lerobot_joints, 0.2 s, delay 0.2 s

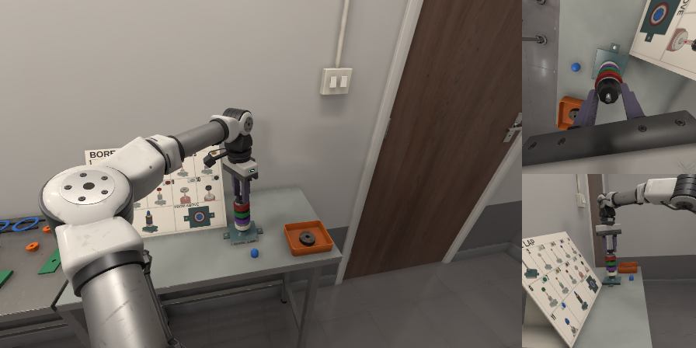R joints -33 116 96 78 64 91 -161, 812 -80 162, -1 0 -100, 89 45 -1, 37. Torso joints 536. Base. Camera 258 -20 553, 85 -19 -50, -22 -98 0
{"j1.pos": -32.7, "j2.pos": 115.5, "j3.pos": 95.5, "j4.pos": 78.0, "j5.pos": 63.7, "j6.pos": 90.8, "j7.pos": -161.1, "grip.pos": 33, "t1.pos": 535.8, "forward.pos": 0.0, "left.pos": 0.0, "turn_left.pos": 0.0}

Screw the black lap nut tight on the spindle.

{"j1.pos": -32.7, "j2.pos": 115.5, "j3.pos": 95.5, "j4.pos": 78.0, "j5.pos": 63.7, "j6.pos": 90.9, "j7.pos": -160.9, "grip.pos": 0, "t1.pos": 535.8, "forward.pos": 0.0, "left.pos": -0.1, "turn_left.pos": 0.0}
